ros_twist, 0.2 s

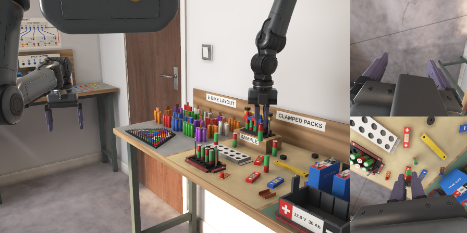R 128 -491 185, 0 0 -100, -36 -93 0, 17. L 261 186 184, 0 0 -100, 0 -100 0, 94. Base. Camera -907 2 523, 95 -17 -27, -18 -98 -2

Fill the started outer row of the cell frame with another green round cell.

right_twist: {linear: {x: 0.191, y: 0.201, z: 0.007}, angular: {x: 0.00, y: 0.00, z: 0.00}}
right_gripper: {position: 0.009}
left_twist: {linear: {x: 0.000, y: 0.000, z: 0.000}, angular: {x: 0.00, y: 0.00, z: 0.00}}
left_gripper: {position: 0.094}
cmd_vel: {linear: {x: 0.000, y: 0.000}, angular: {z: 0.00}}
